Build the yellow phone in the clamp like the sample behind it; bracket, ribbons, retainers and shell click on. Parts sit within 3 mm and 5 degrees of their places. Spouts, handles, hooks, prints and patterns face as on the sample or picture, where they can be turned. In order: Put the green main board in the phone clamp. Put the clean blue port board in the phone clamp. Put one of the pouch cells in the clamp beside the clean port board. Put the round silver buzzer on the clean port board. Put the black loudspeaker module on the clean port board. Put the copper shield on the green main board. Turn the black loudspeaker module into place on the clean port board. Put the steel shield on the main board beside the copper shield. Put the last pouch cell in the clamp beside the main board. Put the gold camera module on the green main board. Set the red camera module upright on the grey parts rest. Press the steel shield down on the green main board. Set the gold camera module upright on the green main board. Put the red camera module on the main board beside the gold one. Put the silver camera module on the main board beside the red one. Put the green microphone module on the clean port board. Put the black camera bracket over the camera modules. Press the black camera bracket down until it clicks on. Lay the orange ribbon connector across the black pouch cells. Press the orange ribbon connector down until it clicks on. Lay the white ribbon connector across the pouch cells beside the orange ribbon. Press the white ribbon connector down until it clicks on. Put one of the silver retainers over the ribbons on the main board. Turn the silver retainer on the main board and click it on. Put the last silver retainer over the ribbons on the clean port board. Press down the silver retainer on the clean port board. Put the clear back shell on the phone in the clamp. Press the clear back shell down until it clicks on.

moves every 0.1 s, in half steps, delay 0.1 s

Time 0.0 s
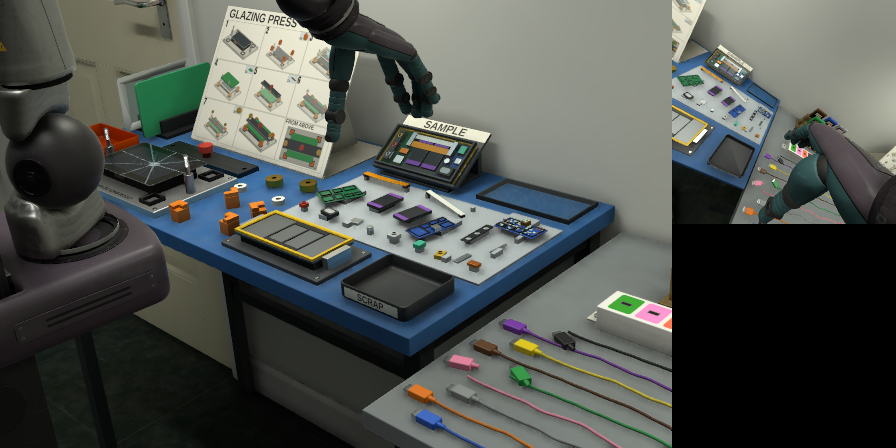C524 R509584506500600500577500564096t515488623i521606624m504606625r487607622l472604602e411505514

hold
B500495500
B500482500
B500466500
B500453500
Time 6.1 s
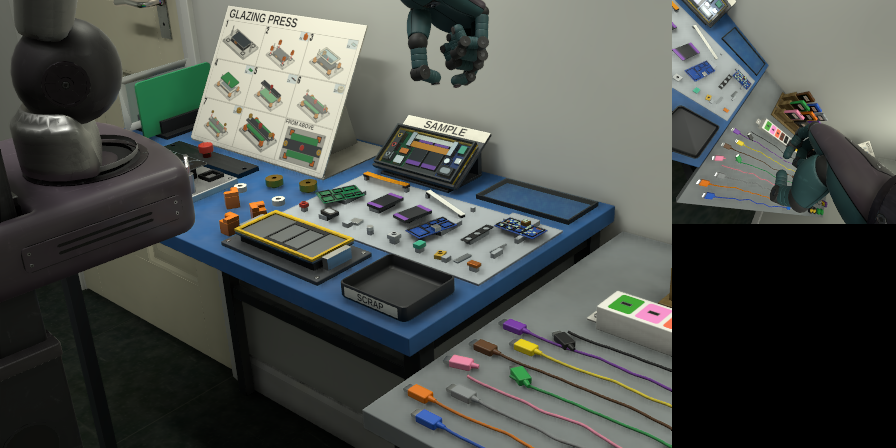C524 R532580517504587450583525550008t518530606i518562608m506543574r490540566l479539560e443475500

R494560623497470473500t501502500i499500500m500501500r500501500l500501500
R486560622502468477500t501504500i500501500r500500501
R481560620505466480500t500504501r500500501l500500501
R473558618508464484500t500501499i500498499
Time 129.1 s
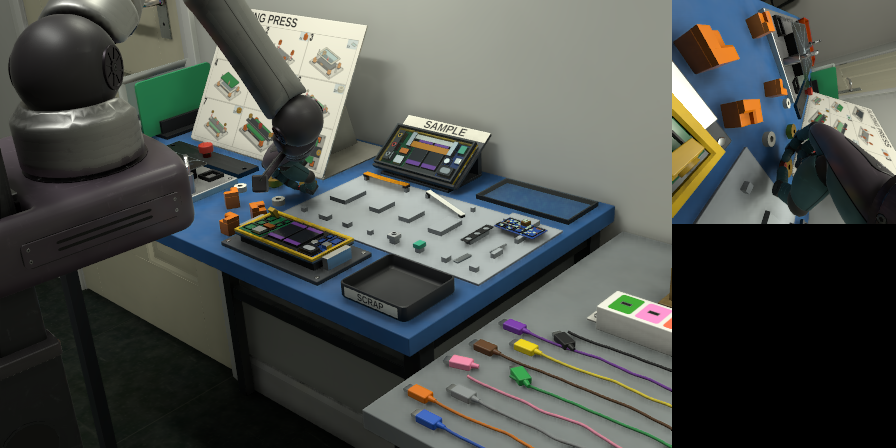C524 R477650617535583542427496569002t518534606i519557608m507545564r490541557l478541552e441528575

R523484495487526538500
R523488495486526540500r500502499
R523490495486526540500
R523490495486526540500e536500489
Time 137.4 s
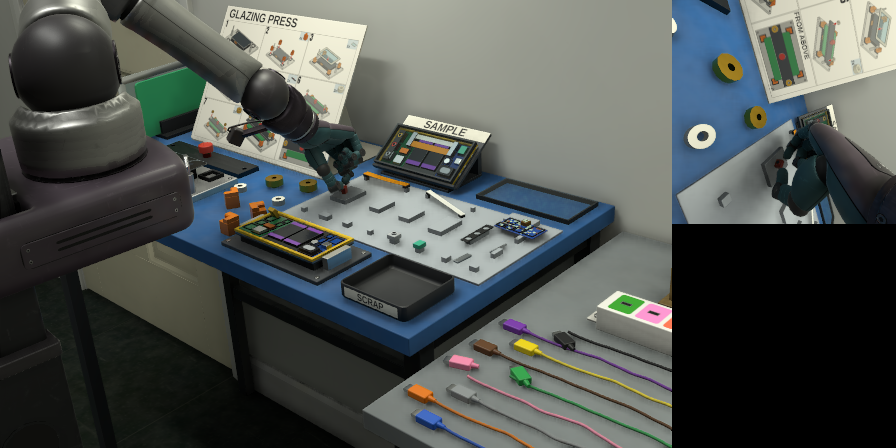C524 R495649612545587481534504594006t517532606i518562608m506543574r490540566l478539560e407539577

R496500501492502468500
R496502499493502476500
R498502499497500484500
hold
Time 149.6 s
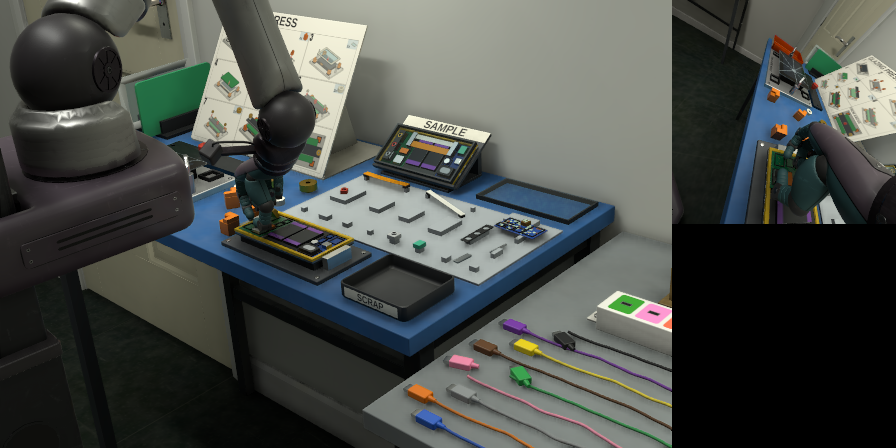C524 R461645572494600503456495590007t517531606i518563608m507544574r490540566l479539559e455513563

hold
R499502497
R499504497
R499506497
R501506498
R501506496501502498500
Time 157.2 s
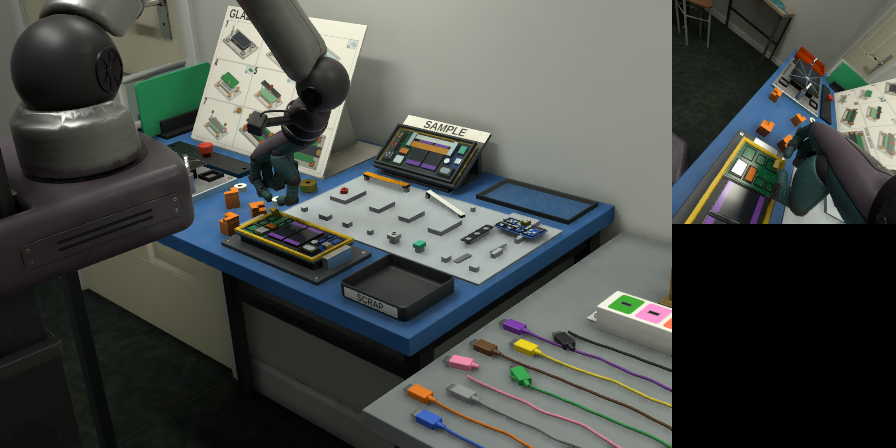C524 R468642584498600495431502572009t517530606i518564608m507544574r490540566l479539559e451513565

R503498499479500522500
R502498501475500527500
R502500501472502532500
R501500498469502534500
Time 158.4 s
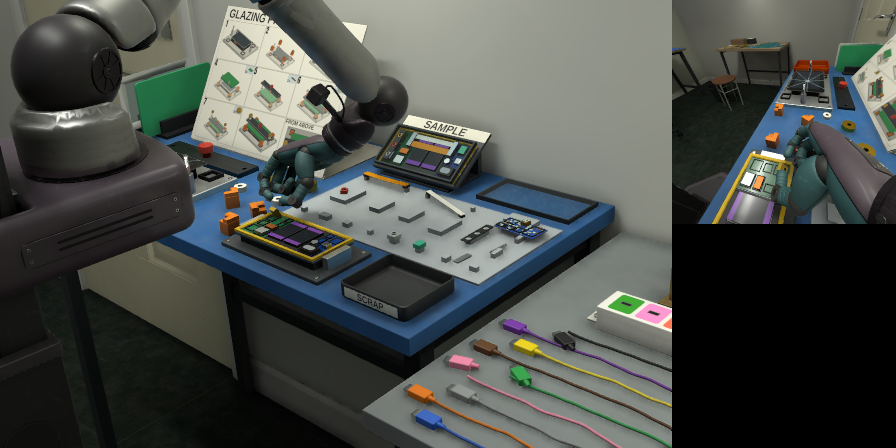C524 R468642583453576455431501573010t517529607i518564608m507544574r490540566l479539559e462536571

R501510498483500519500
R499510497488500515500
R499508497
R499504497496500505500
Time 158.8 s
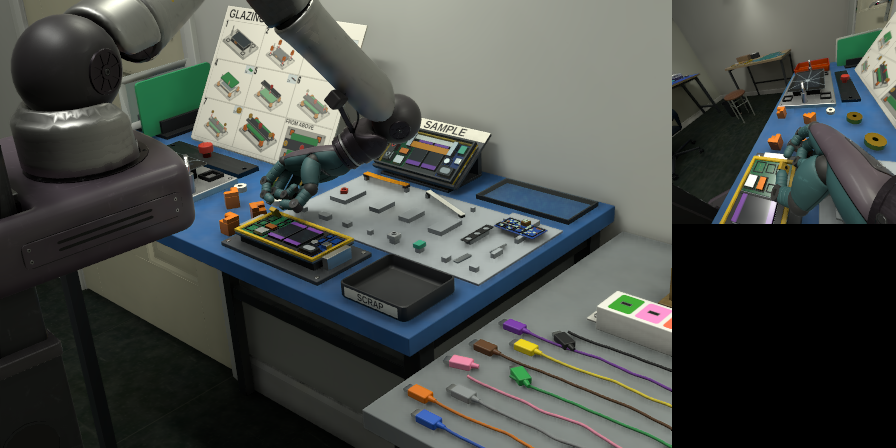C524 R467644582444564447431500573010t517529607i518564608m507544574r490540566l479539559e466545572

hold
hold
hold
R500504500497498501500
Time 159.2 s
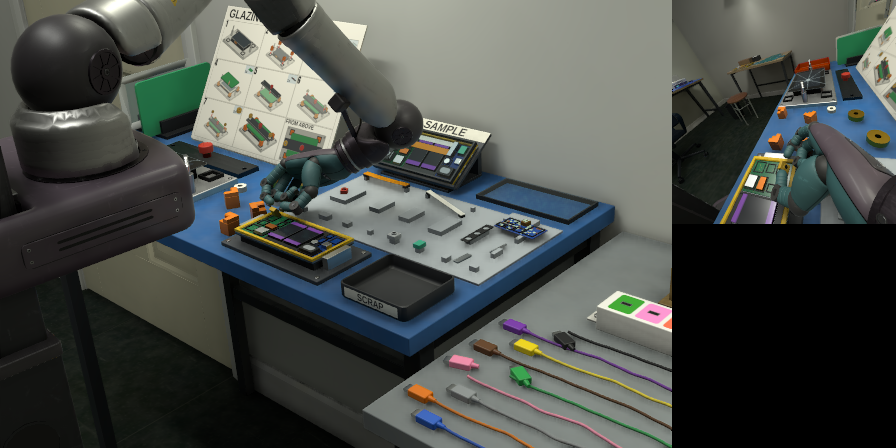C524 R467644582443561446431500573010t517529607i518564608m507544574r490540566l479539559e467546572

R500510500497496501500
R500512500
R501508498497498501500
hold
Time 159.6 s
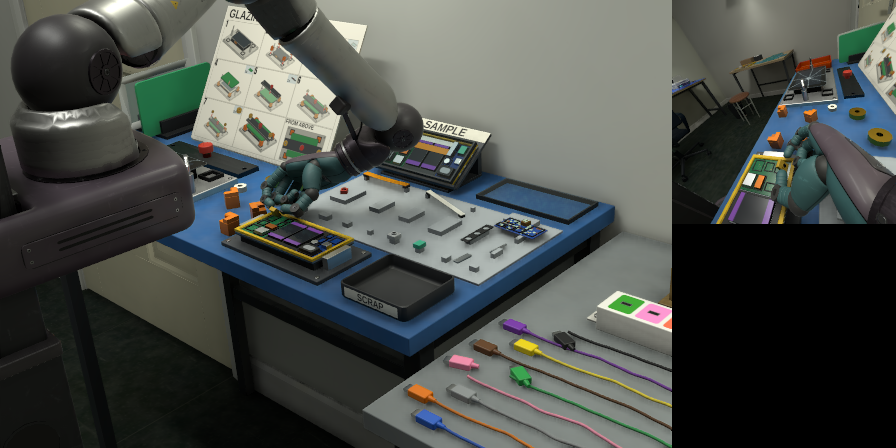C524 R467646583443560444430501572010t517529607i518564608m507544574r490540566l479539559e467548572

hold
hold
R499498497t500505500i500495500
hold
Ri500495500
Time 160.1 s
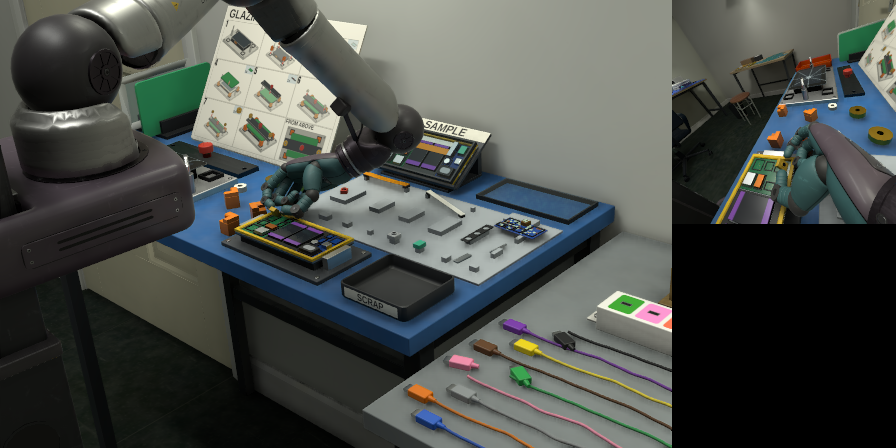C524 R467646583443560444430501572009t517530607i518563608m507544574r490540566l479539559e467549572

Rt500502500i501494500
Ri501494500
Rt500499500i500499500
Rt500500498i500498498r500500499
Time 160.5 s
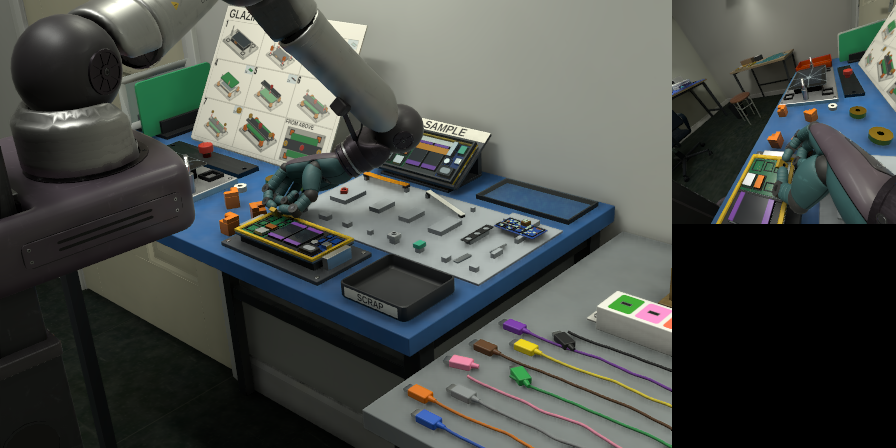C524 R467646583443560444430501572002t517534607i518557609m507544574r490540566l479539559e467549572

Rt501503497i501497497m500500497r500500497l500500497
Ri501496497l501500497
Rt501505498i501495497m500500497r500500497
Rt500504498m500500497r500500497l501501498
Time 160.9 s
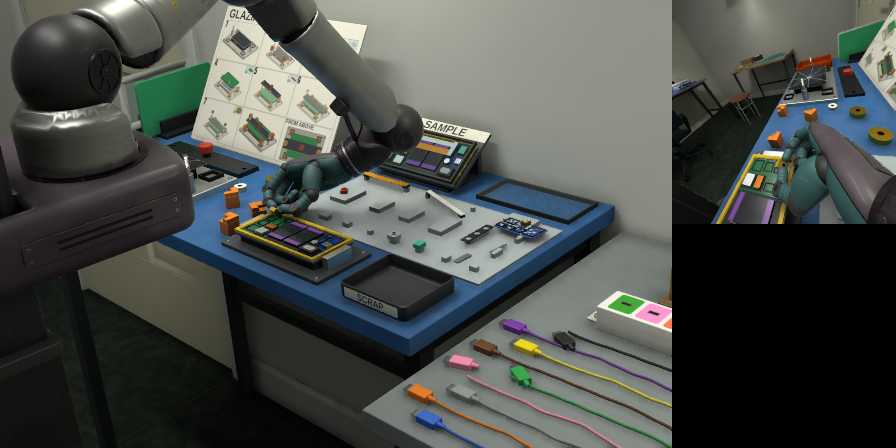C524 R467646583443560444430501571002t518534606i519557608m507544571r490540564l479539557e467549572

Rm500500497l501501498
Rm500500497r500500497l500500498
R501496498503500499500m500500497r500500497l500500498
R499494497506500496500
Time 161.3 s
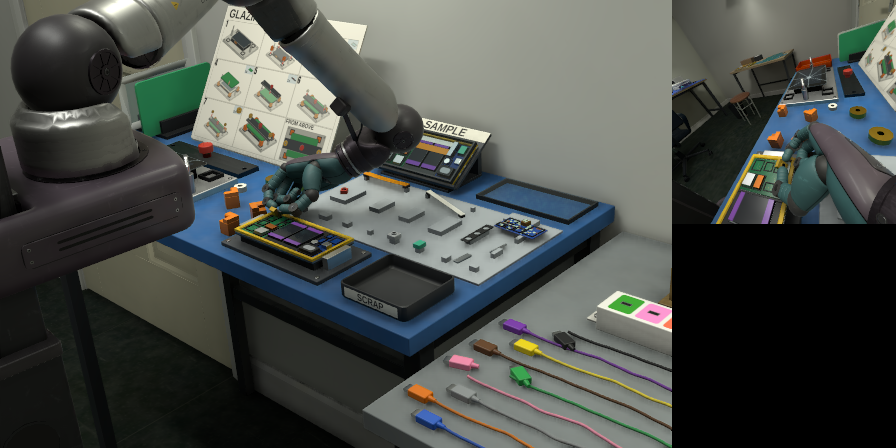C524 R467646583443560444430501571002t518534606i519557608m507544568r490540561l479540555e467549572

R499490497510500491500m500500497r500501497l500501498
R498490495514500484500
R498488495520498480500
R496490494526498473500m500501498r499501499l500501499
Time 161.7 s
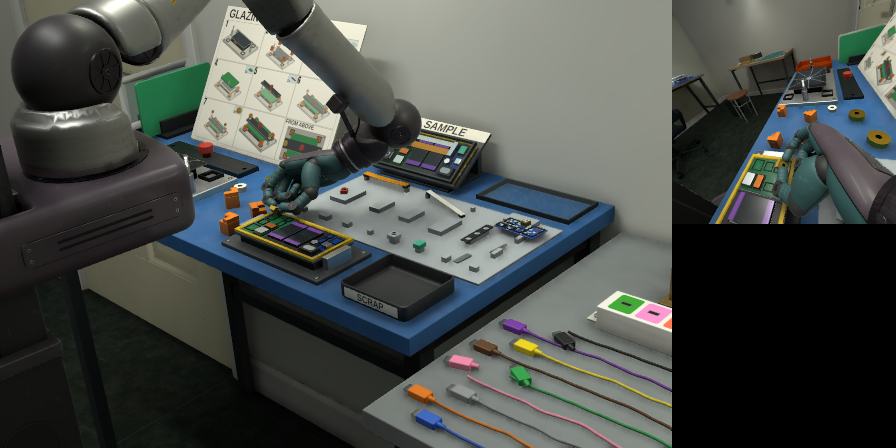C524 R467645583446564446430501572002t518534606i519557608m507544565r490541557l479541552e466546572

R496490494530498470500
R496490494533498467500
R496492494534498465500r500502499
R494494494535498466500
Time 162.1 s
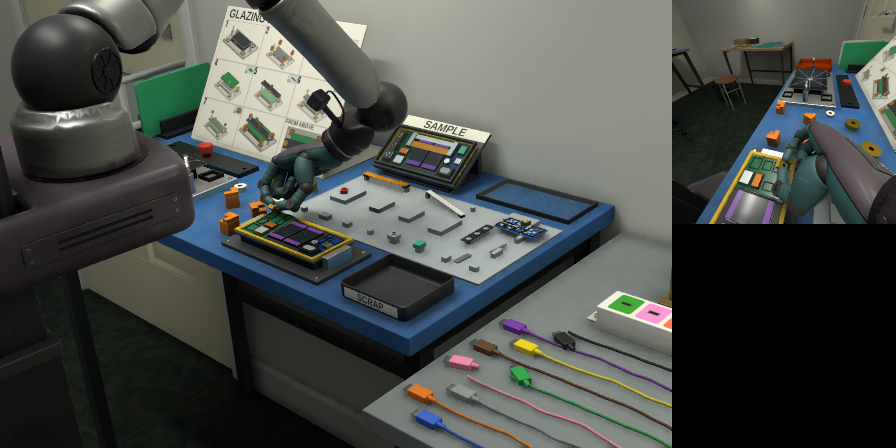C524 R467644583457579457430501571002t518534606i519557608m507545563r490541557l478542552e461535572

R494494494535498466500
R494496492535498466500
R494496492534498465500
R493498491534498465500
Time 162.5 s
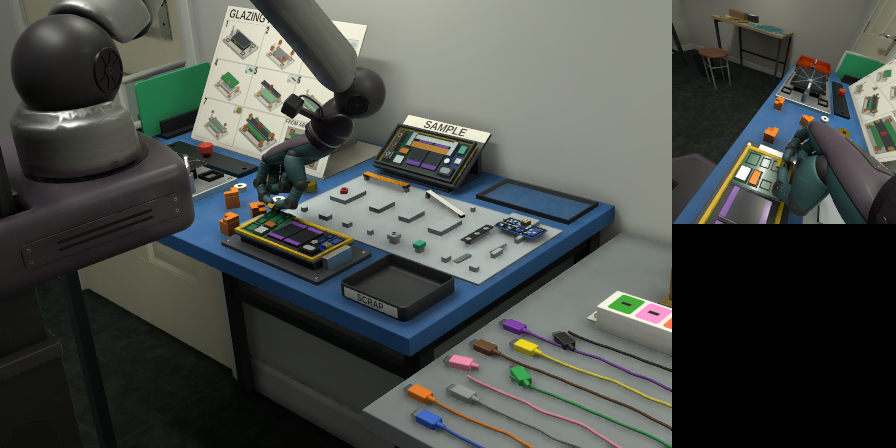C524 R467644583474593474429500571002t518534606i518557608m507545563r490543556l478542551e456524569

R493500491534498465500
R491502490534498465500
R493504489530500468500
R493504491525500473500
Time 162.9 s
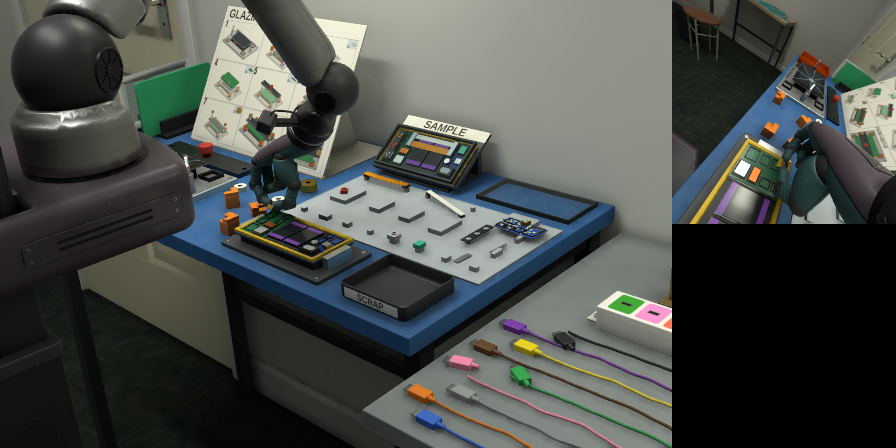C524 R467644583493599492429501570002t517534606i518557608m507545563r490543556l478542551e453515566

R494508492520500480500
R494508492514498486500
R498506495510500491500i501495498
Rt500502499i500497500m500500501r500500501
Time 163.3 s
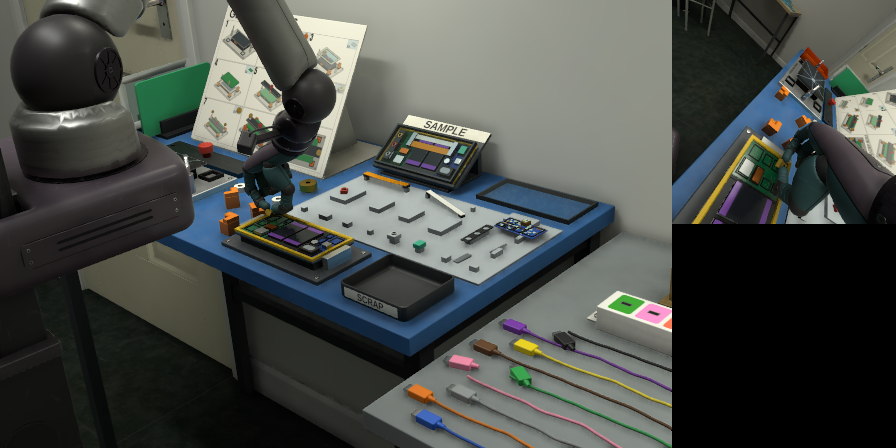C524 R467645582506600504428502570002t517534606i519556608m507545563r490543556l478542551e452512564

Ri500500501m500499503r500499502l501499502
Rt500500501i500499501r500499503
Rt500503501i500498501m499499511r500498509l501498508
Rt500504501l500498507
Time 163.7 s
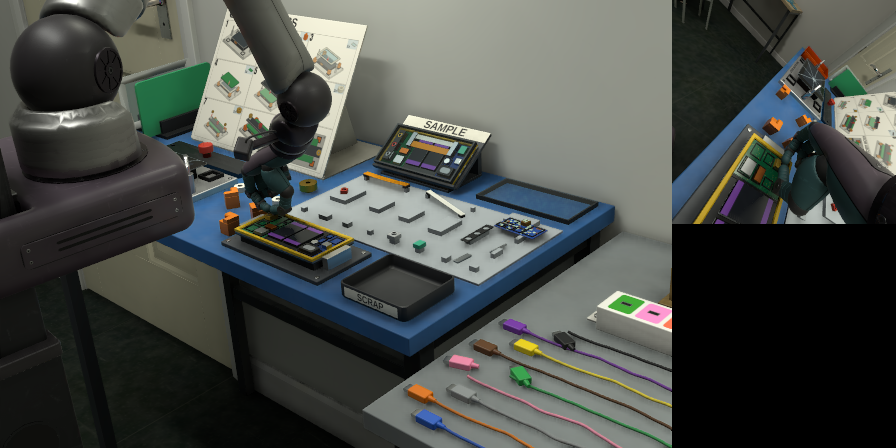C524 R467646582509599506429502570000t518536605i519553607m507544565r490542558l479541553e452512564

Rt500504501r500499506
R501498498t500504500
R501494498t500499500
R497492497499502502500t500502498i500497498m500500499r500500499l500500499
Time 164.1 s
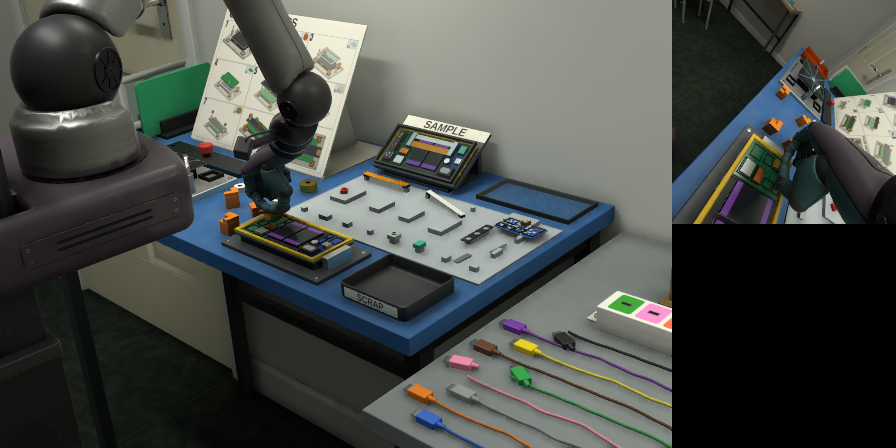C524 R467645582509599506429502570000t518540607i519552608m506543574r490540566l478539560e452512564

R484494490496510505500t501505497i501494497m500500497r500500497l501500497
R474498484493516508500t501508495i502492495
R472504484493518508500t501508496m500500497r500500497l501501497
R479508488494514506500m500500497r500500497l501501497
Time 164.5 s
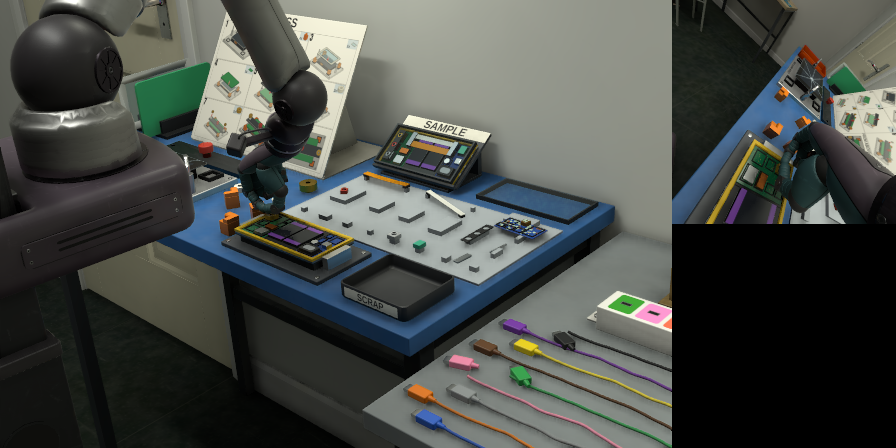C524 R464645581506600503433502574000t518540606i519550607m506543571r490540563l479539557e452511563

R489512494m500500497
R495512496m500500497r500500497l500500498
R500510500t501505498i501496498m500500497r500500497l500500498
R504506501t500501499i500499499m500500497l500500498
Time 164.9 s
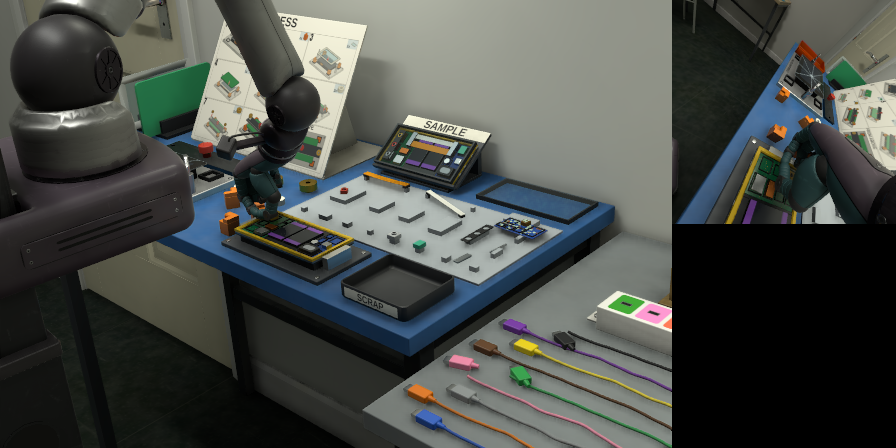C524 R462647580504600501436502577000t517540606i519550607m506543568r490540560l479540554e452512564

Rm500501498r500501499l500501499
R504500501i500499499m500501500l500501500
R504500501r499501501l500501501
R504500501m500500502
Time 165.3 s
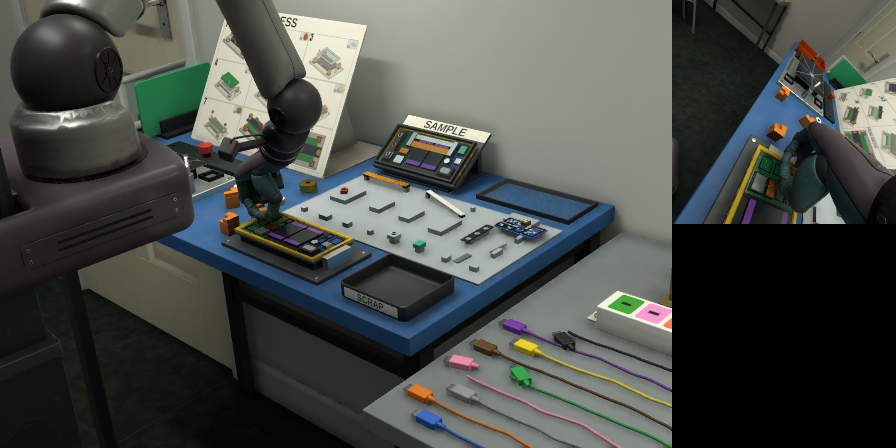C524 R463648581504600501436502577000t517539606i519551607m506544566r490541558l479541553e452513564

R504498501r500500502l500500501
R504498501
R502496501m500500501r500500501l501499501
R501494498
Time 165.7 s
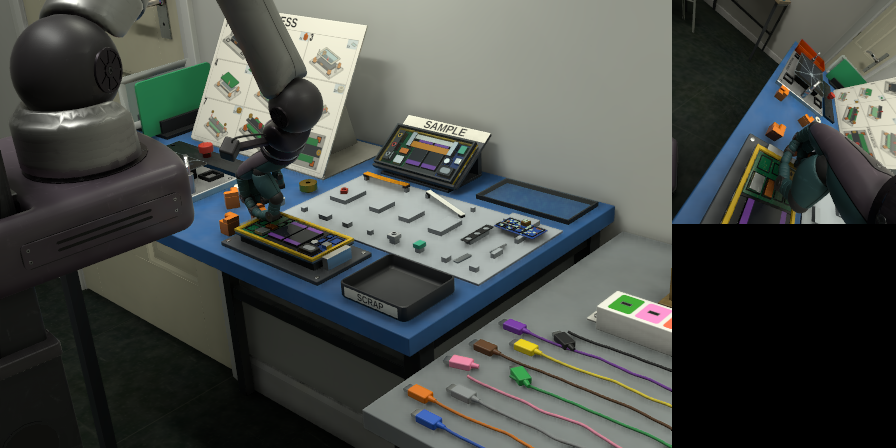C524 R463648581504600501436502577000t518540605i519551607m506544567r490541560l478541554e452513564

R499486496
R498480495t500501500
R498482495
hold
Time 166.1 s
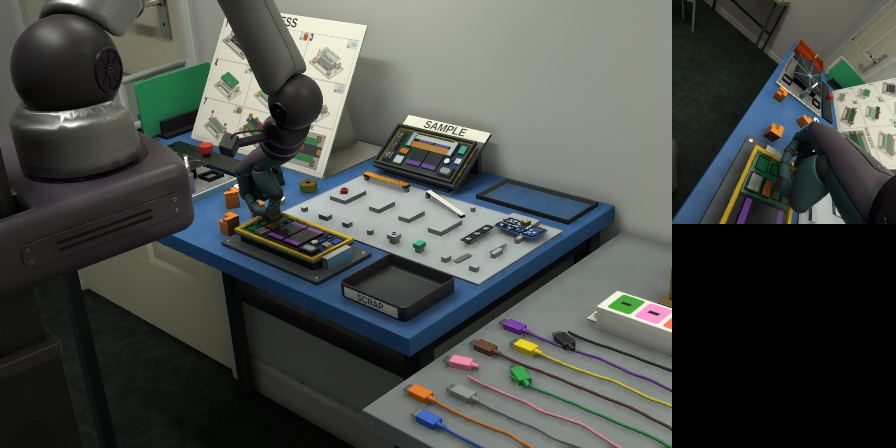C524 R463646581504600501436502577000t518539606i519551607m506544568r490541560l479540555e452511563

Rt500501499
Ri500499500
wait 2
R504498499499496504500t500500499i500501500m500500501r500500501l500500501
R510498501495492507500t500496500i500506500m500499503r500500502l500500502
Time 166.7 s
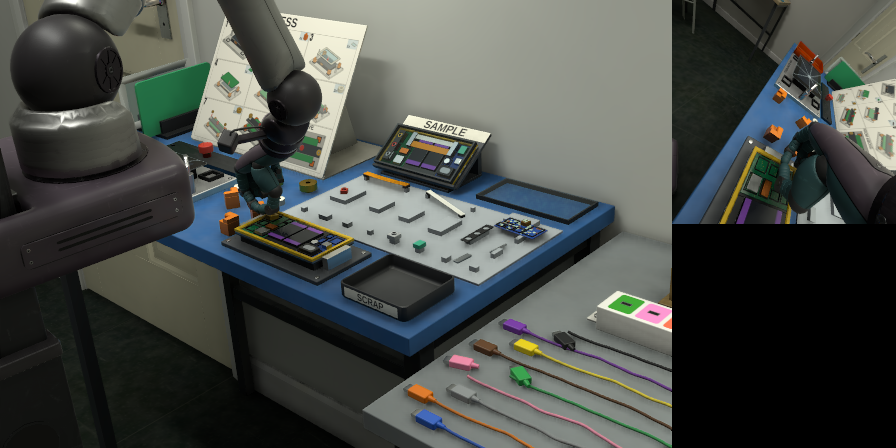C524 R463645581504600501436502577000t518539606i519551608m506544568r490541560l479540555e451510563

R518498504492488510500t500492501i499511500m500500505r500498503
R521498505490486511500t500492501i498511500m500500505r500498503l500500502
R520500503490486509500m500500502r500499503l500500502
R516502502493490508500t500498500m500500502
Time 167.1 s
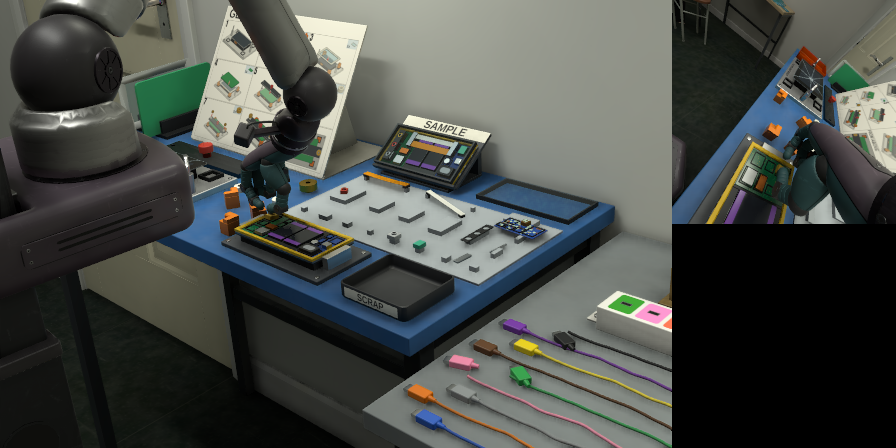C524 R465645582499600497431502572006t517532606i518562607m506543573r490539564l478540557e453512564

R511500500495494507500l500500502
R507500498497496503500r500501501
hold
Rl501499501
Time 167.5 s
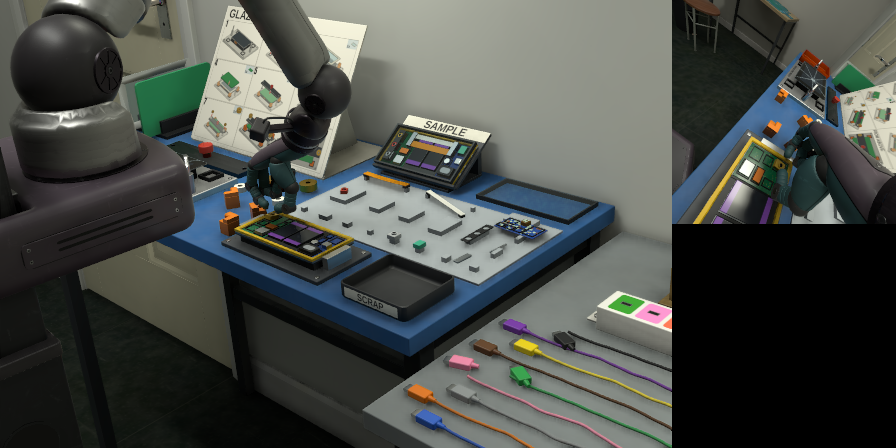C524 R467645582496600494428501570008t517531606i518564608m506543574r490540566l478540559e454514565

hold
hold
R496504499493504508500
R494508498486506516500
R496512499486506516500t500501500
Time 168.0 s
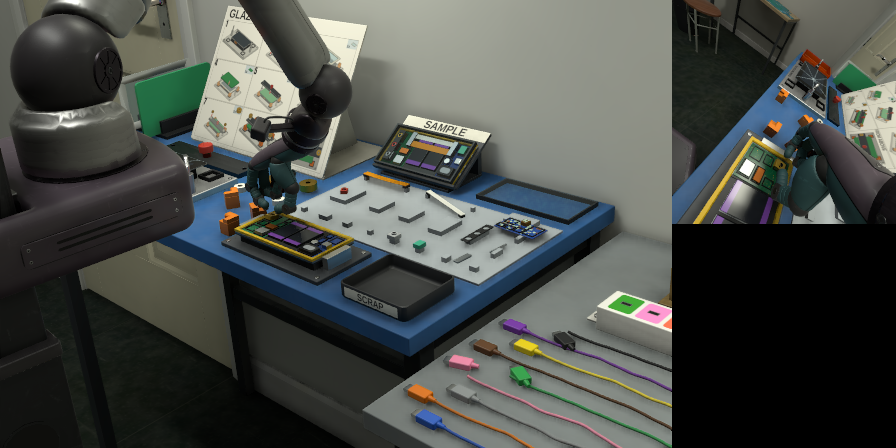C524 R467645582494599492429502570008t517531606i518564608m506543574r490540566l479539560e454515565

R499512497
hold
hold
hold
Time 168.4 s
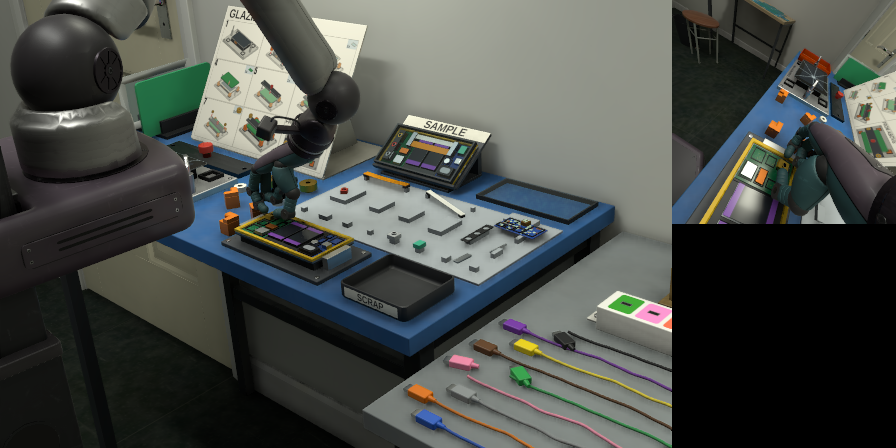C524 R466647581488598487430501571007t517531606i518564608m506543574r490540566l479539560e455518567

hold
Rt500504500i500497500
hold
Ri500496500
Ri501496500
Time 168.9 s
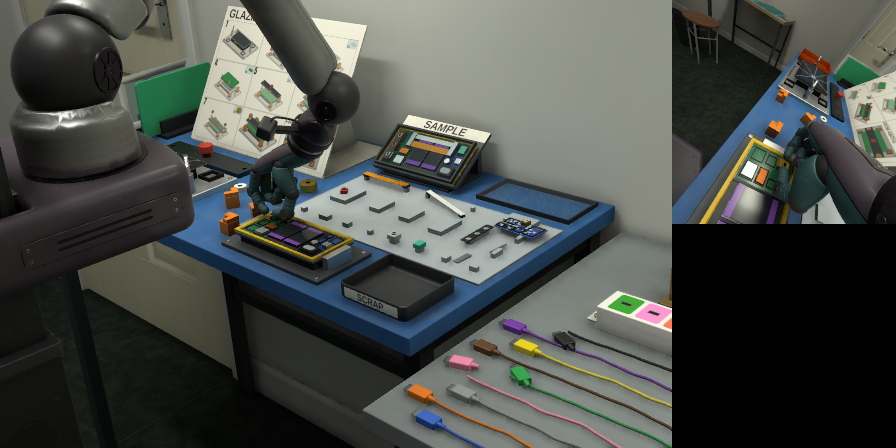C524 R466647581488598487430501571003t517535606i518562608m506543574r490540566l479539560e455518567

Rt500501500
Rt500496500i501496500
Rt500498499i500500499
Rt500502498i500498498m500500498r500500498l500500498
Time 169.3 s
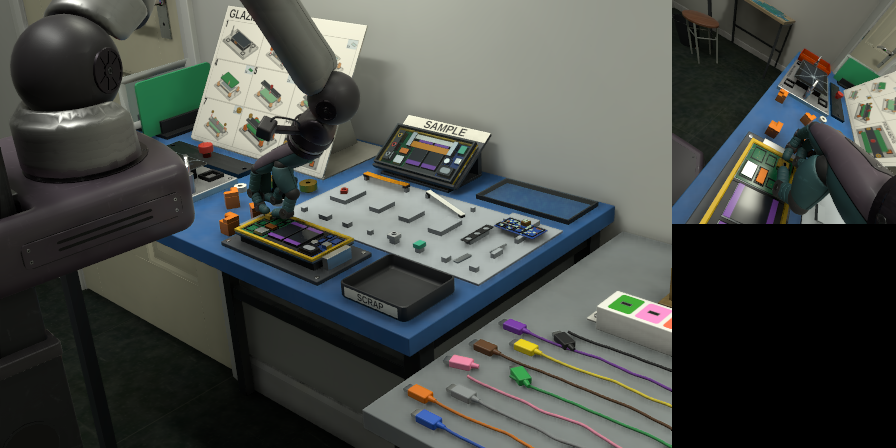C524 R466647581488598487430501571002t517534606i519558608m506543574r490540566l479539560e455518567

Rt500505498i500497498m500500497r500500497l500500497
Rm500500497r500500497
Ri501495498m500500497r500500497l501500497
Rt501505498i501494498m500500497r500500497
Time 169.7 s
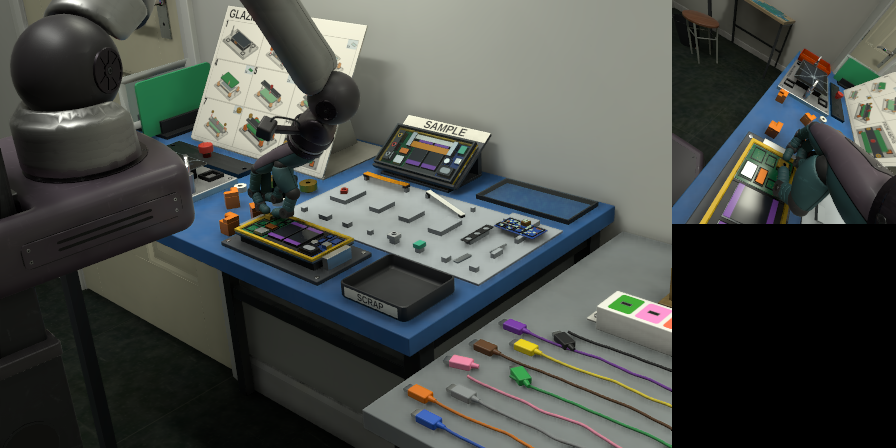C524 R466647581488598487430501571002t517534606i518558607m506543571r490540563l479539557e455518567

Rm500500497r500500497l501501498
Rt501506498m500500497r500500497l500500498
R499500497503500497500
R501500498506498494500i501494497m500500497r500501497l500500498
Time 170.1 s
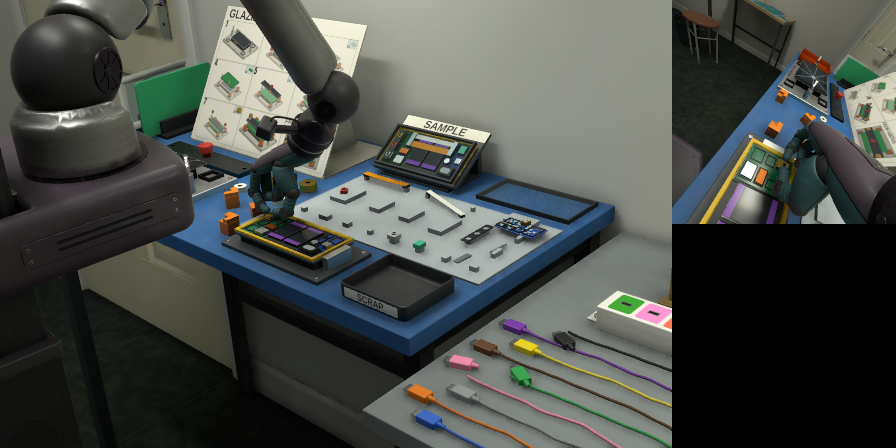C524 R466647582488598487430501571002t517534606i518558608m506543567r490540560l479539554e455518567

R501498498510498491500
R501498498510496489500m500500497l500501498
R501498498510498489500
R501496498510496489500t500506497m500501498r499501499l500501499
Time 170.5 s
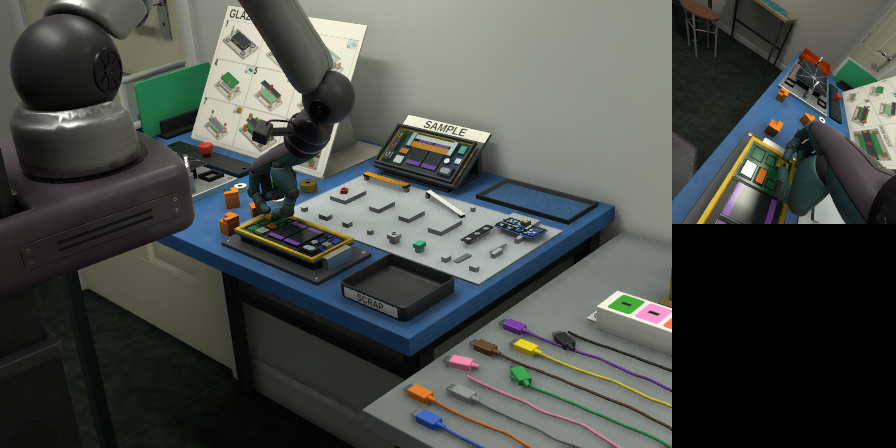C524 R467647582493599491429501570002t518534606i518558608m507543564r490541557l479540552e455517566

R503496499510498491500
hold
Rr500501499l500501499
hold
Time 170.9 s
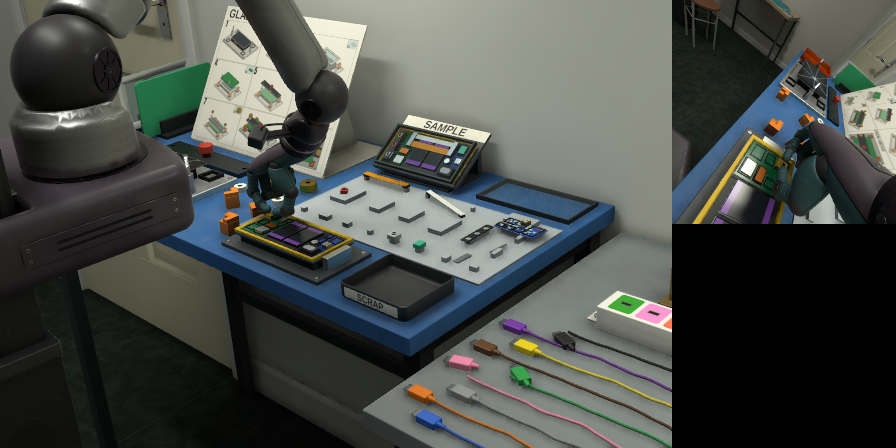C524 R467647582498600496428501570002t518534606i518557608m507544563r490542557l478541552e454515565

hold
R499500497
R499502497
R498502495
R498502495
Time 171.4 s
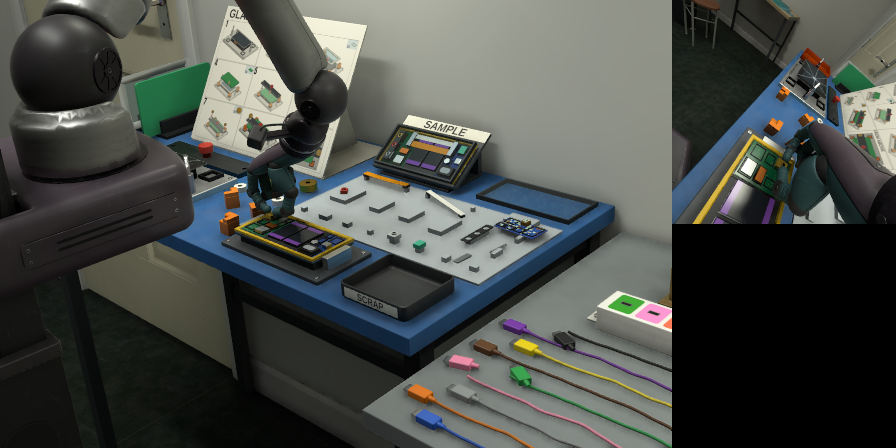C524 R467647582498600496428501570002t518534606i518557608m507544563r490542556l478542551e455515565

R496502494
R496502494
R496502494
hold
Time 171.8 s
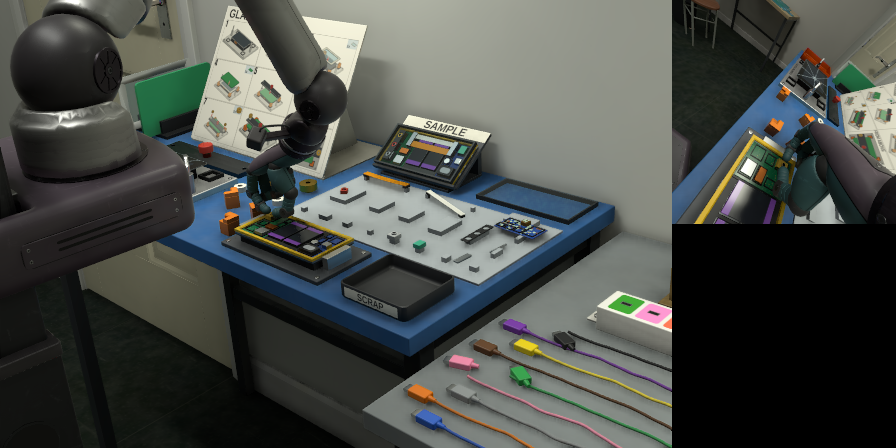C524 R467647582498600496428501570002t517534606i518557607m507544563r490542556l478542551e455515565

hold
R499502496500496500500t501510495i501492496r500501500
R501502496500492500500t502511494i502491495
R502502494500488500500t502512494i502490495
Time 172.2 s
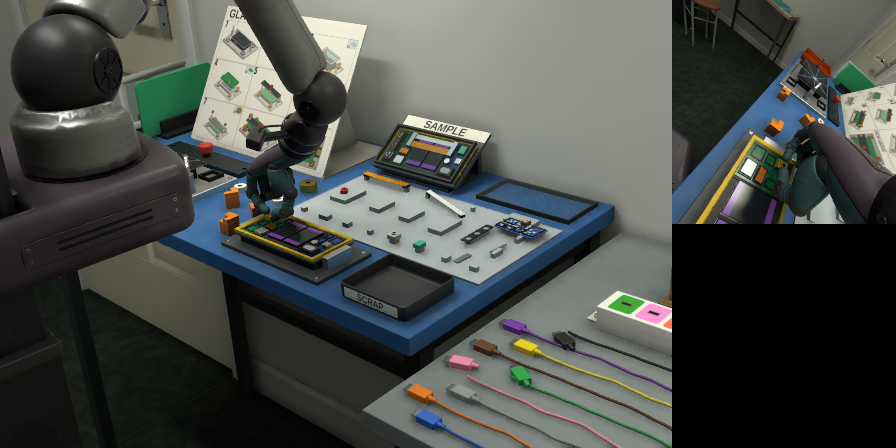C524 R467647582498600496428501570002t517534606i518557607m507544563r490542556l478542551e455515565

R502500494500488500500m500501500
R502500494t501512494
hold
R502502494500498500500
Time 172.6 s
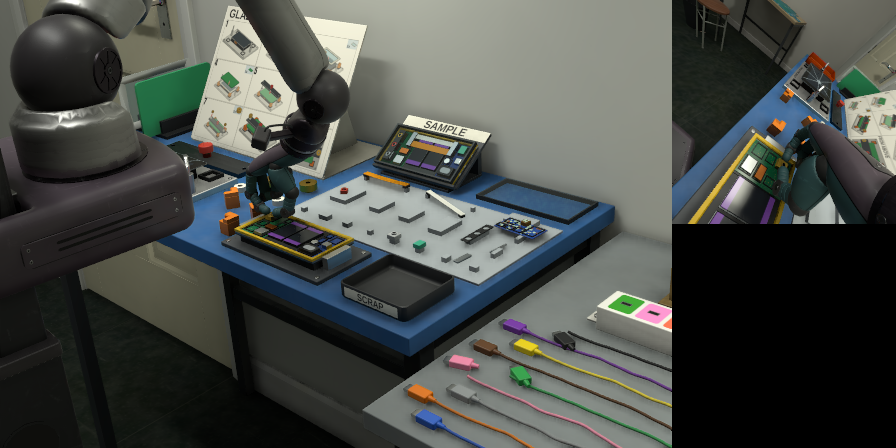C524 R467647582499600496424501565002t518534606i519558608m506545563r490543556l478542551e454516565

hold
hold
R501500496500502500500
R499498497500506500500
R499496497500510500500
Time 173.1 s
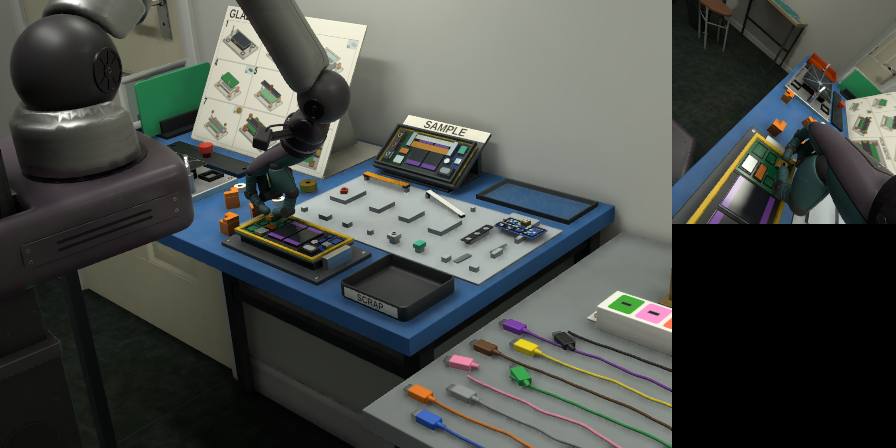C524 R467647581499600496424501565002t517535606i519558608m506545563r490543556l478542551e455516565

R498494499500510500500t501510495
hold
hold
hold
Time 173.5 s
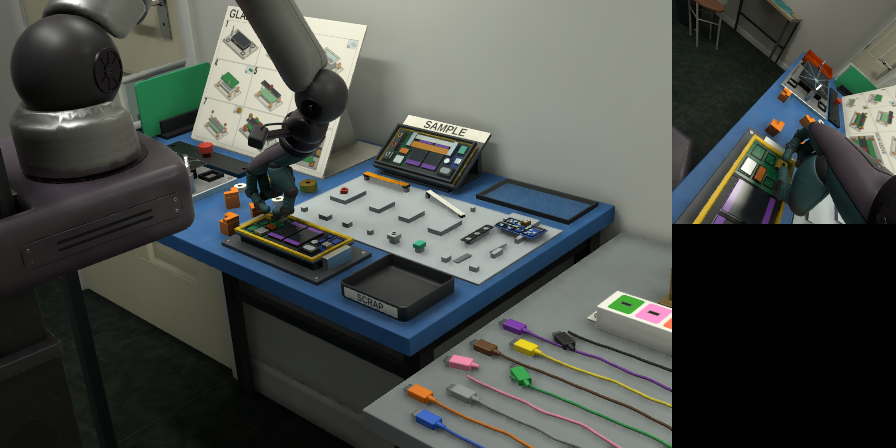C524 R467646582498600496427502568002t517535607i519558608m506545563r490543556l478542551e454515565

hold
R501498498503502499500i501491495
R500498500509504493500t501509495i501492496
R502498501513506488500t501508495i501493496
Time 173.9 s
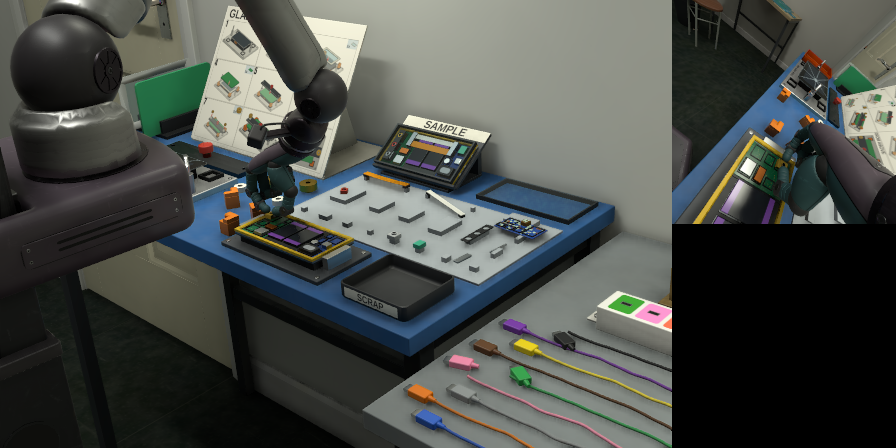C524 R467646582499600497427501569002t517534607i518558608m506545563r490543556l478542551e454515565

R502500501511506487500t501507496
R501502498507504492500i501494496
R501504498
Ri501494497
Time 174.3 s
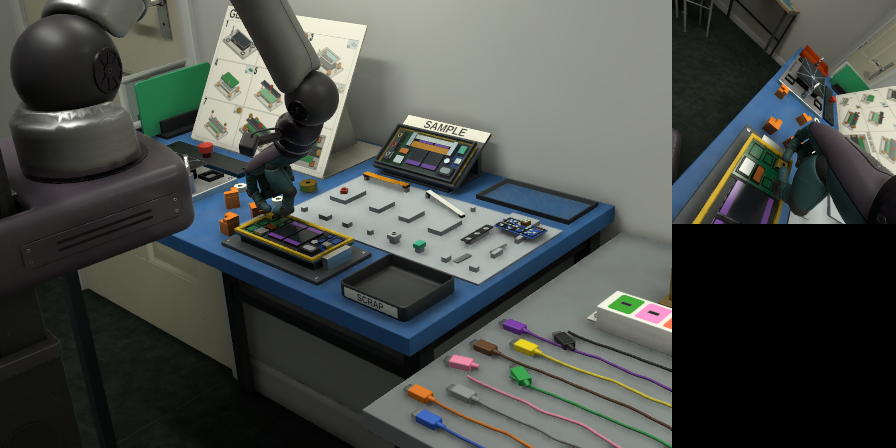C524 R467646582505600502430502571002t517534606i518558608m506545563r490543556l478542551e454513563

R501504498t501506497
R499504497
R499504496
R501500498
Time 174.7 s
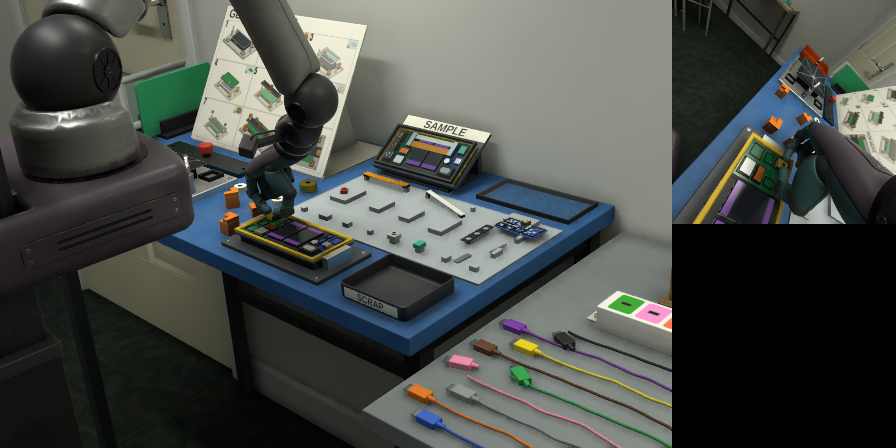C524 R467647582505600503430502571002t517534606i518558608m506545563r490543556l478542551e455513564

hold
R501500498
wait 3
R498502499
R497502501
hold
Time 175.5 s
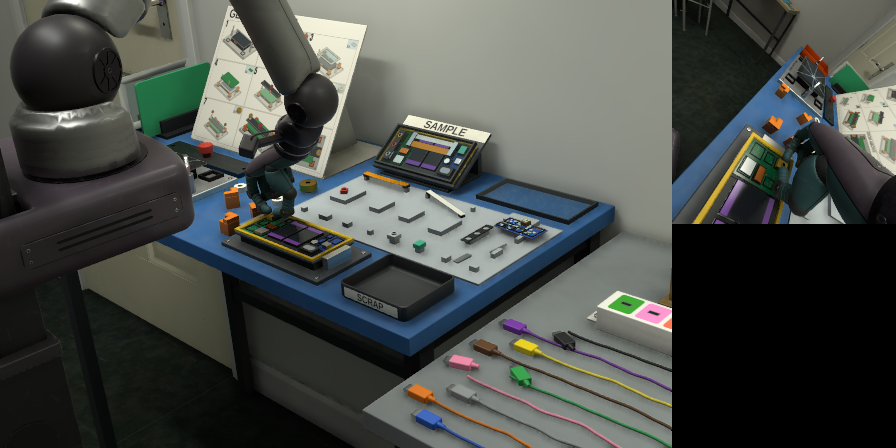C524 R467647582505600502430502571002t517534606i518558608m506545563r490543556l478542551e455513564

R499502502
R502502501
R503502499
hold
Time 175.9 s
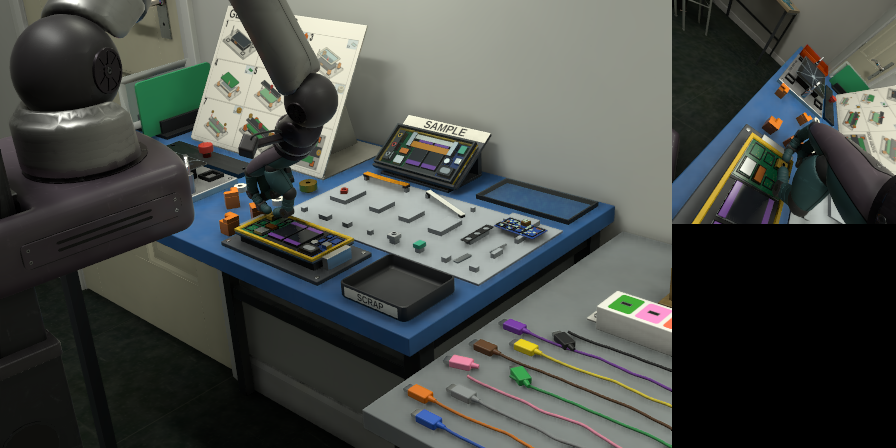C524 R467647583505600502430502571003t517534606i518557608m506545563r490543556l478542551e455513564

R501500498
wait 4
R503500499
hold
R503502499
hold
hold
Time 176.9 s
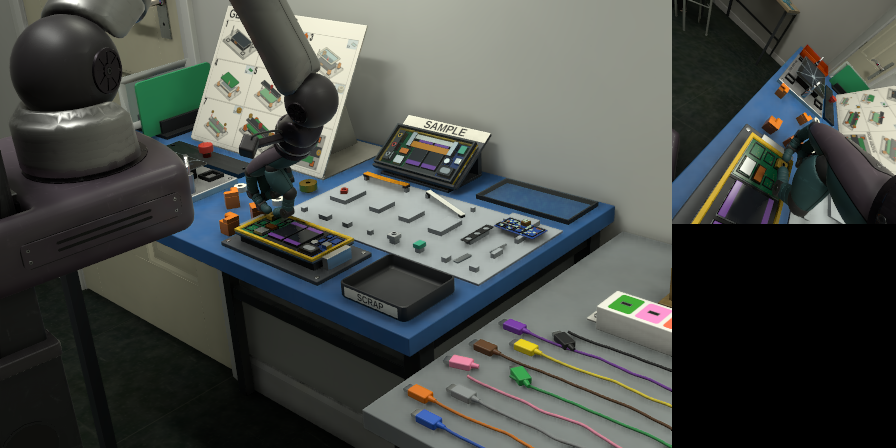C524 R467647583505600502430502571003t518534606i518557608m506545563r490543556l478542551e455514564

R501500498
R501498498
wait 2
Rt500505498i501496498
Rt500502499i500499499
R501498496t500499500i500501500
Rt500496500i499503500
hold
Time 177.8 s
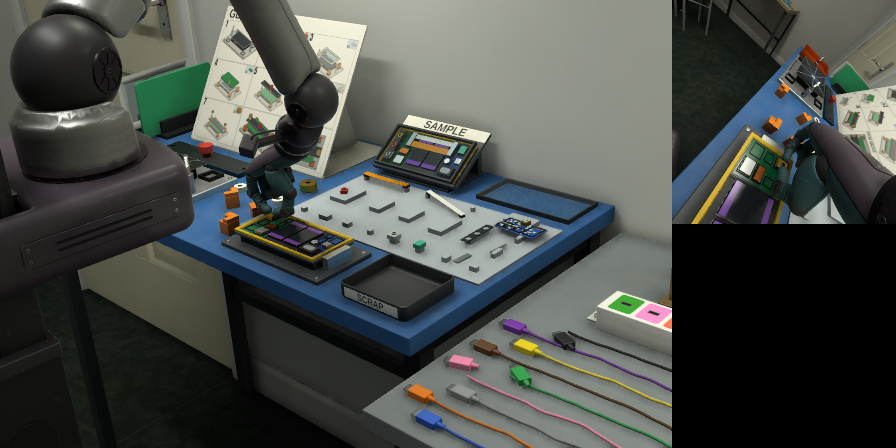C524 R467647583505600502430502571003t518534606i518558608m506545563r490543556l478542551e455513564

R499498497t500498500i500504500m500499503r500499502l500499501
Rm500499506r500500504l501497503
Rt500501500r500499504l501498505
Rm500500506r500497504
